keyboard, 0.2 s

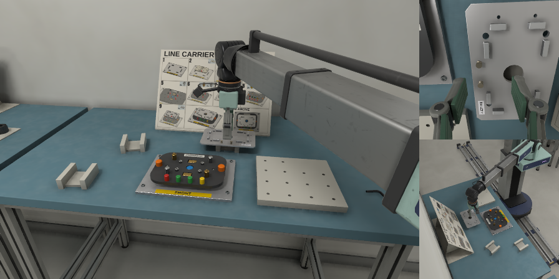R 56 356 744, 0 100 0, 14 0 99, 52. Base. Camera 1279, 0 46 89, 100 0 0

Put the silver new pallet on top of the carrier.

> z4
